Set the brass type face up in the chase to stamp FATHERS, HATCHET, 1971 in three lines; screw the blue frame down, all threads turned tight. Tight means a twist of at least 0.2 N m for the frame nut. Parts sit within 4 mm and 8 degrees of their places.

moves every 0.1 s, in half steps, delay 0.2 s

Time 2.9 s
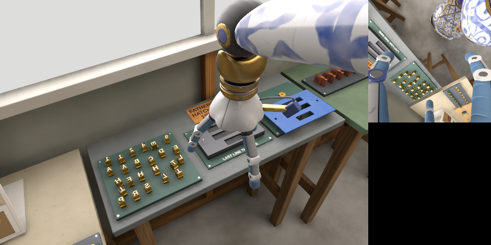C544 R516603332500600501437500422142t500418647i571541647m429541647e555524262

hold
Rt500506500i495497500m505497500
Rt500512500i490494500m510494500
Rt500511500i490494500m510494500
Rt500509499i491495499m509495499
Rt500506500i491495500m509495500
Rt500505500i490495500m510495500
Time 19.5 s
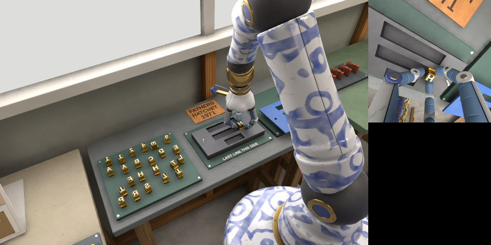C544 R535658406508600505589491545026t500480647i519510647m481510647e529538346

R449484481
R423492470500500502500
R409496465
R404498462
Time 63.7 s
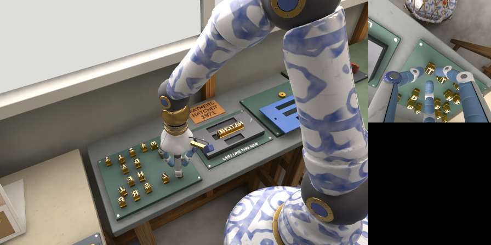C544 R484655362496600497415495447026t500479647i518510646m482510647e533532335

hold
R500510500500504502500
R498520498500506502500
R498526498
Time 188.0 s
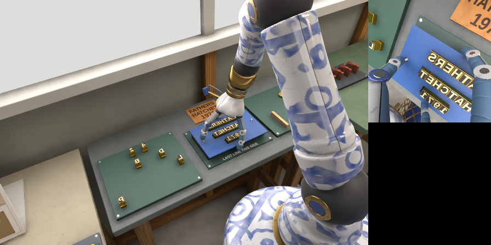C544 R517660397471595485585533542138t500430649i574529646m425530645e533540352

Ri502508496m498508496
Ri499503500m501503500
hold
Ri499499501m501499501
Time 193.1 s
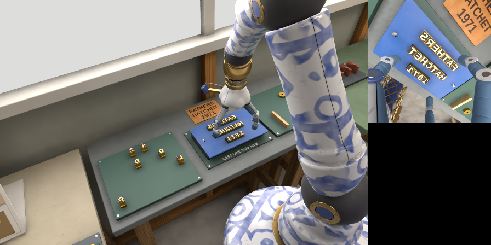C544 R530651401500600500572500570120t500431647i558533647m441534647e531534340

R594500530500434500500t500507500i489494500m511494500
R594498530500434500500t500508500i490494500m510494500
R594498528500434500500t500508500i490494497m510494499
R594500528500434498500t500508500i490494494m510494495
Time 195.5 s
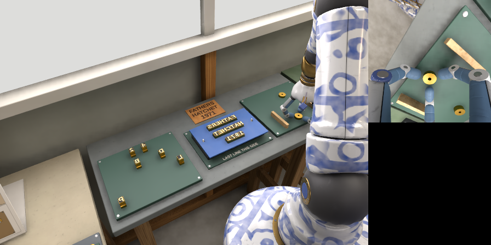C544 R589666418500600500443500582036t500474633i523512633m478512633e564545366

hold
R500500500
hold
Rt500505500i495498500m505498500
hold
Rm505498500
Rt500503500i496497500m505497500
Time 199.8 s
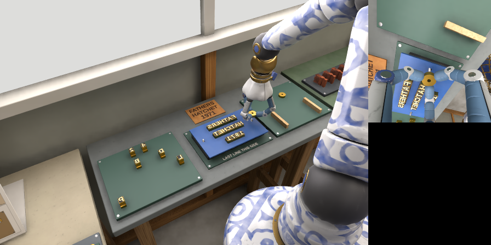C544 R546656411495600498529499404021t500480632i516508632m485508632e576540356

R500512500e511510508
R500508500e511510506
R500506500e509508506
R500504500e505504503
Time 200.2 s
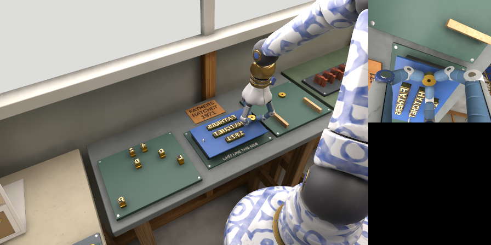C544 R546660411495600498529499404021t500480632i516508632m485508632e579543359

Re502502502
hold
hold
R500500500496546499500
R500500500494592499500
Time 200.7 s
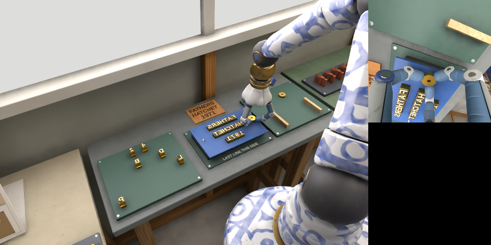C544 R546661411495600498529499404021t500480632i516508631m485509632e581544360

R500500500492614498500
R500500500492614498500
R502500500490614498500
R502500498490614498500i494498497m506495495
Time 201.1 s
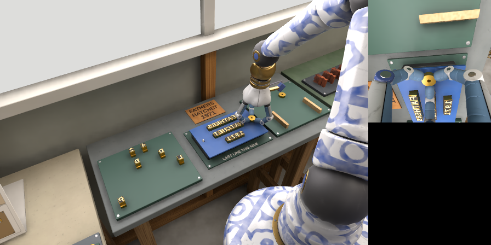C544 R546660411494600497476496403022t500480632i516508631m485509632e576542360

R502500498490614498500
R502500498491614496500
R502500498491612496500
R502500498491614496500
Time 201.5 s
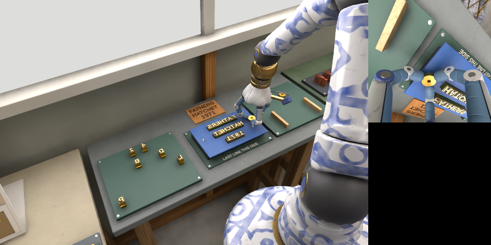C544 R546660411492600497412491454022t500480631i516509632m484509632e569540359

R502500498491614496500
R501500496489614494500
R503500496489614494500
R503502496491614496500
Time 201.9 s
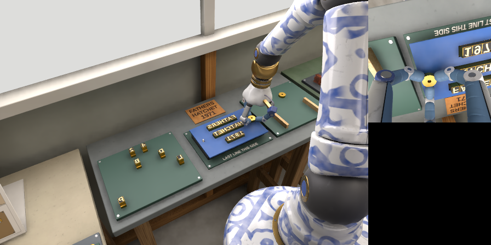C544 R546660412492600497407493535022t500481631i516509632m484510632e562539358

R501500496491614496500
R501500496491614496500
R501500496491614494500
R501500496491614494500
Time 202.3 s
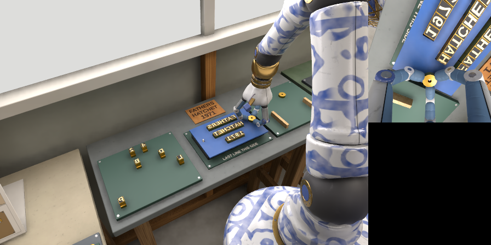C544 R546660412492600497463500593022t500481631i517509632m485510632e556539358

R501500496489614496500t500503499i493495496m505493497
R501500496491614496500
R499500496491612496500
R499500496491614496500e476504499
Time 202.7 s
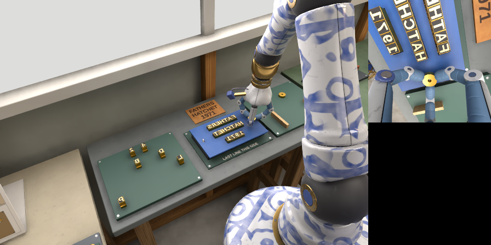C544 R546661412492600497535506593022t500481632i517509632m485510631e549539357

R498502498491614496500
R498502498491614494500
R498500498489614494500
R498500498489614494500t500505497i493498496m505496496
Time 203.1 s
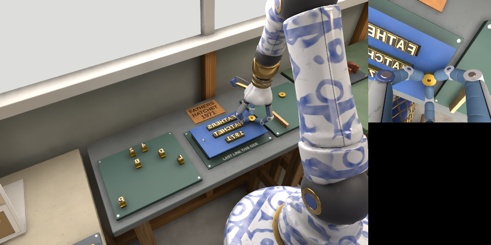C544 R546660411492600497596509526022t500480633i517508632m485508632e543540357

R498502498491614494500
R500500498491614494500
R500500498491614496500
R500500500491614496500
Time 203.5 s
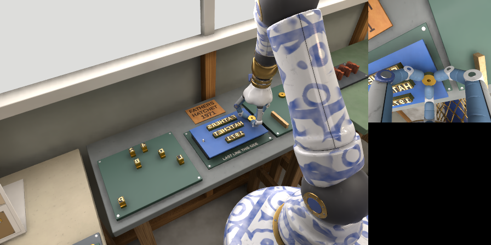C544 R546661411492600496584505446022t500480632i516508631m484508632e536542357

R500500500491614494500
R500500500491606494500
R502500500495568497500
R502500500498526500500
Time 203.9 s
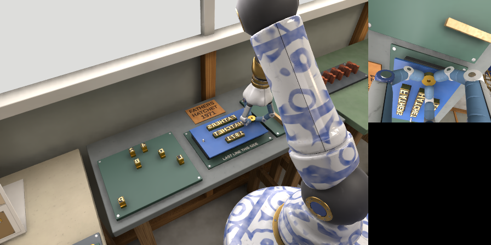C544 R546661411492600496516498401022t500480632i516508631m484509632e528545356

hold
Rt500504498i495497497m507495495
Rt500503499i496498499m506496497
R500496498t500501500i499499500m502499499
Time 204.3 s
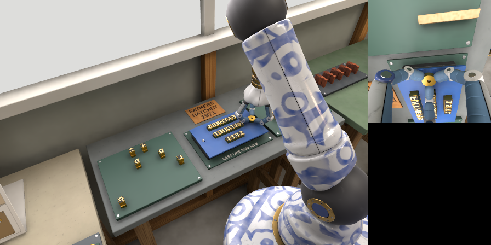C544 R546661411492600496486495401022t500480632i515509631m483509632e525546356

R498494498500498500500t500499500i501500500m499500500
Ri501501499m499501499
R500498500500490500500t500498499i501501499m498501499
R500500500504454503500t500498499i502501499m498501500
R500500500507412504500i502501500
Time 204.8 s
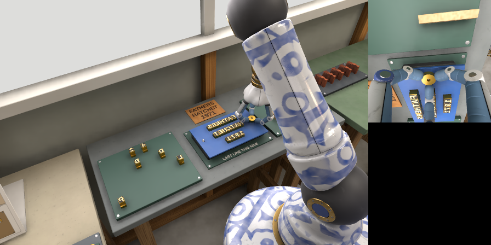C544 R546660411492600496486495401024t500479633i516509632m483509633e525546356

R500498500509392504500m498501500
R500498500509386504500t500500501i502501501m498502500
R500500500509386506500
R500500500507386506500
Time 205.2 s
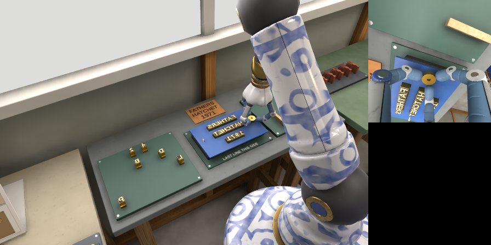C544 R546660411492600496538500408028t500477632i518510631m481510632e530544356

R500498500509386506500i501501501
R500500500509386506500
R500500500509388504500
R500500500509386504500
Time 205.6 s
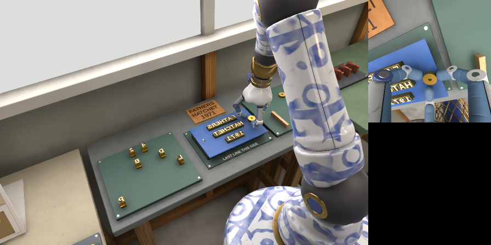C544 R546660411492600496594506467031t500477633i520511632m479512632e537541356

R500498498509386506500
R500498500509386506500e540494502
R500500500509386506500
R500500500509386506500
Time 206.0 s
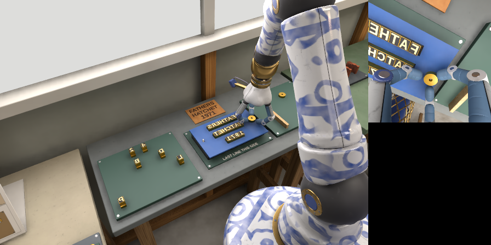C544 R546660411493600496592508539031t500477633i520512633m479512632e544539357

R500500500507386506500
R500500500507388504500
R502500500509386504500
R500498500509388506500
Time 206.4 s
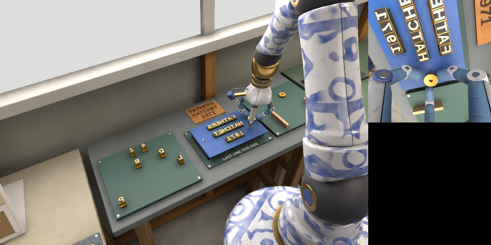C544 R546660411492600496522506597031t500477633i520512633m479512632e551539357

R500498500509386506500
R500500500509386506500
R500500500509386506500
R500500500509386506500
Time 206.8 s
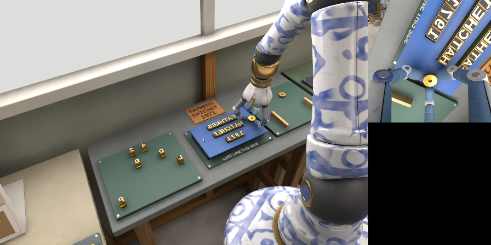C544 R546660411492600496442498582031t500477633i520512633m479512632e557539357

R500500500509388504500
R500500500509386504500
R500500500509386504500
R500500500509386506500
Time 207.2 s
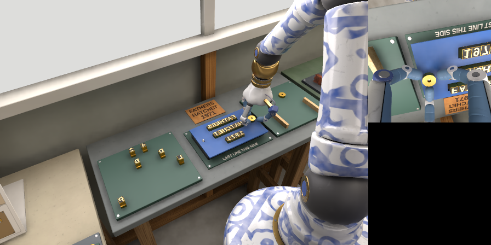C544 R546660411492600496403493522031t500477633i520512633m479512632e564539358

R500500500509388506500
R500500500509386506500
R500500500509386504500
R500500500509386504500
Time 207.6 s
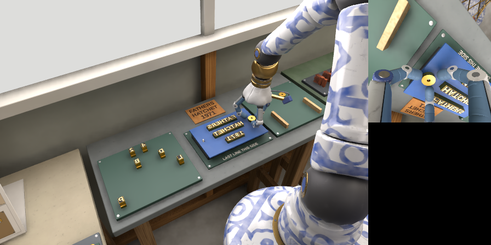C544 R546660411492600496419491442031t500477633i520512633m479512632e571541359

R500502498509386506500
R500504500507392506500e558526508
R500504500505432503500
hold
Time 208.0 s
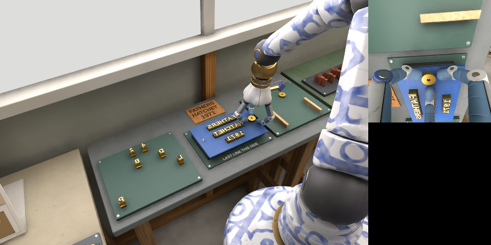C544 R546660411492600496499496400031t500477633i520512633m479512632e578543360

hold
R500500500500500500500
hold
hold
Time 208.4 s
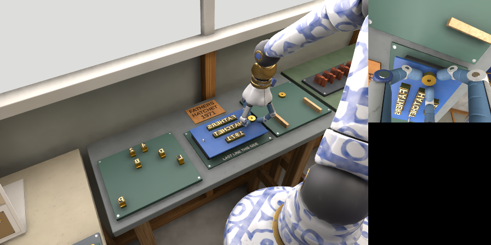C544 R546661411492600496529499404031t500477633i520512633m479512632e584546361

R500500500500502500500t500503500i498498500m502499500e510504500
Rt500505500i496497500m504498500e516508501
Rt500505500
R500498500500502500500t500499500i496498500m504498500e510504500
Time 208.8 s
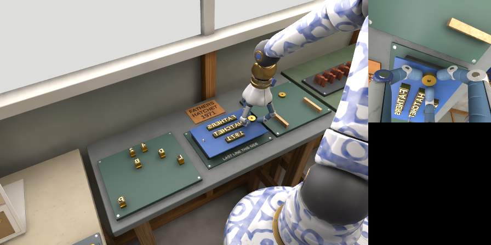C544 R546661411492600496529499404030t500477633i520512633m480512632e584546361

Rt500501499i498499499m502499499
R500500498500508500500t500504497i495497496m504497497
R498500500496546499500t500507496i492496494m507496495
R498500500493586496500t500504497i495498496m504498497
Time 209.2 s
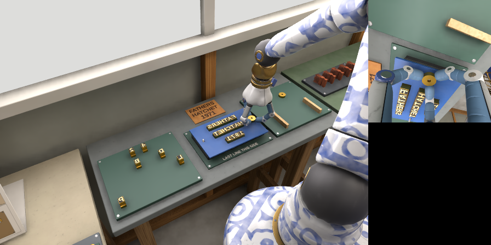C544 R546661411492600496528499404024t500479633i517509633m483510633e587547361

R500498498491608494500i495498497
R500498498491614494500t500504498i494497497m504497498
R500498498491614496500t500505498i494497496m505496497
R500498500491614496500i493497496m505496496
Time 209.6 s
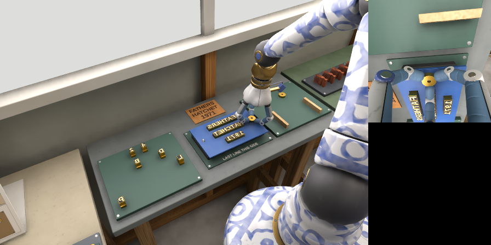C544 R546661411492600496476494403022t500480632i516508632m484510631e581545360

R500498498489614494500t500505497
R500498498489614494500m506496496
R500498498491614494500
R500498498491614494500
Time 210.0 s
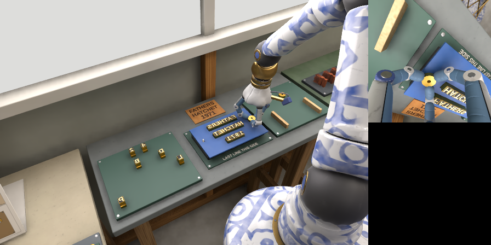C544 R546661411492600496412491454021t500481632i515508632m484509631e573542360

R500498498491614494500
R501498496491614496500
R501498496491616496500
R501498496489616494500
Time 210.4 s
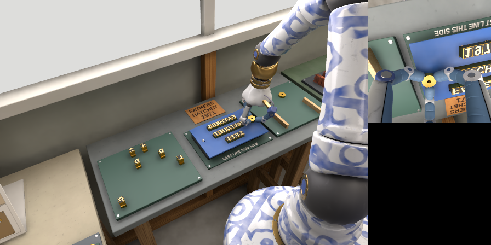C544 R546661411492600496406494534021t500481631i515509632m484509631e565540359

R501498496489614494500t500504498i493496494m505494496
R501498496491614496500
R501498496491614496500e478498497
R501498496491614494500
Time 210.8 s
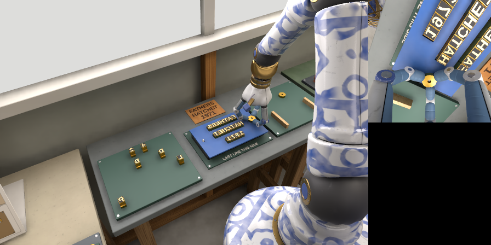C544 R546661412492600496463501593021t500481631i515509632m484511631e558539358

R501498496491614494500
R501498496491614496500m505494497
R501498496491612496500
R499498496491614496500m504494497
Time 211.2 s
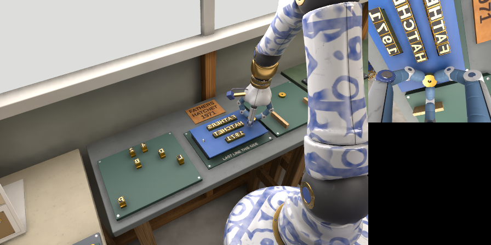C544 R546661412492600497545506589021t500481632i516509632m484510631e552539358

R499498496491614496500
R499498496491612496500m504494497
R499498496489614494500
R499498496489614494500
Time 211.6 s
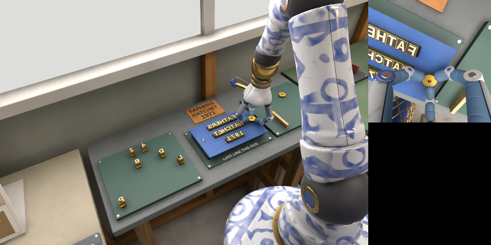C544 R546661412492600497596509526021t500481632i516508632m485509631e546540357

R499500496491614494500i491497494e472506496
R499500496491614494500m504496497
R499500496491614496500
R498498498491612496500
